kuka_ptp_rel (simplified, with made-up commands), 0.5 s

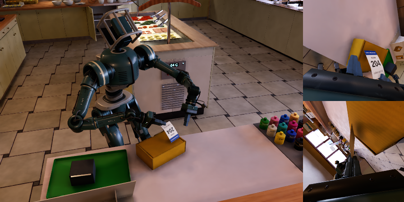R joints 32 50 -52 120 42 -30 128, 481 -74 929, 61 69 -39, -53 -1 -85, 0. L joints 59 26 -58 81 76 -74 40, 555 50 898, 14 -50 -85, -9 -86 50, 0. Torso joints 387. Base. Camera 1268 -1003 1790, -60 63 -50, 73 68 -2

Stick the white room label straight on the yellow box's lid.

R: PTP_REL {A1 0.02, A2 -0.08, A3 0.00, A4 -0.01, A5 -0.06, A6 -0.09, A7 0.02}
R: GRIP(0.0)
L: PTP_REL {A1 -0.03, A2 0.04, A3 0.03, A4 -0.01, A5 0.04, A6 0.01, A7 -0.06}
SET_base({forward 16.6, left 15.9, turn_left -9.47})
